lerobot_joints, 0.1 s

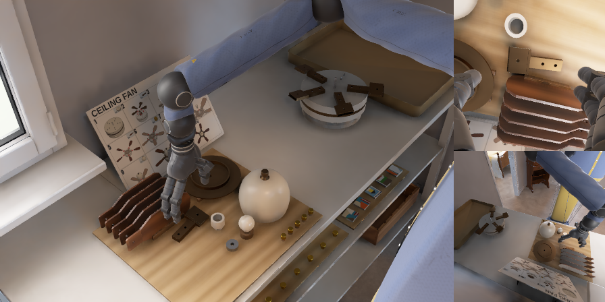R joints 89 14 -110 87 -70 0 61, 782 36 926, 0 0 -100, -21 98 0, 138, tips 0 -81 177, 15 79 178, -15 80 179. Torso joints 847. Base. Camera -21 677 1996, 53 -53 -66, -72 -69 -3
{"j1.pos": 89.3, "j2.pos": 13.7, "j3.pos": -109.8, "j4.pos": 86.7, "j5.pos": -70.3, "j6.pos": 0.3, "j7.pos": 61.2, "grip.pos": 90, "thumb_x.pos": 0.0, "thumb_y.pos": -80.9, "thumb_z.pos": 176.8, "index_x.pos": 15.2, "index_y.pos": 78.8, "index_z.pos": 178.5, "middle_x.pos": -15.2, "middle_y.pos": 79.8, "middle_z.pos": 178.5, "t1.pos": 847.0, "forward.pos": 0.0, "left.pos": 0.0, "turn_left.pos": 0.0}

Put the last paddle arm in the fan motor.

{"j1.pos": 86.6, "j2.pos": 12.3, "j3.pos": -110.6, "j4.pos": 84.6, "j5.pos": -68.2, "j6.pos": -1.8, "j7.pos": 63.6, "grip.pos": 90, "thumb_x.pos": 0.0, "thumb_y.pos": -81.4, "thumb_z.pos": 176.8, "index_x.pos": 15.2, "index_y.pos": 79.4, "index_z.pos": 178.6, "middle_x.pos": -15.2, "middle_y.pos": 79.7, "middle_z.pos": 178.6, "t1.pos": 847.5, "forward.pos": 0.0, "left.pos": 0.0, "turn_left.pos": 0.0}
